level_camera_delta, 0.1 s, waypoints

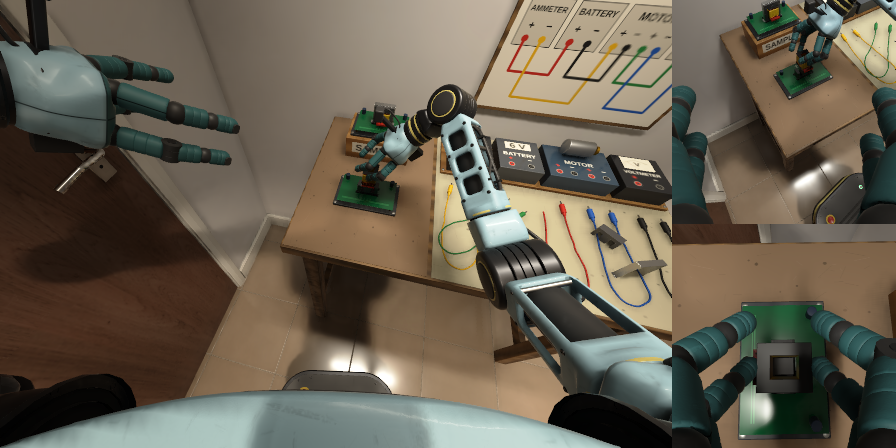R 77 444 476, -61 77 16, 25 -1 97, 35, tips 19 -26 131, 19 25 131, -19 26 131, -19 -26 131. L -169 175 270, 54 57 62, 73 4 -68, 112, tips 19 66 131, 19 -66 131, -19 -66 131, -19 66 131. Base. Camera 556, 0 83 56, 100 0 0

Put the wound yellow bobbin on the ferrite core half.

R499506499500499500499t500500501i500500500m500487497r500512497 L500500500500500500500 B500500500
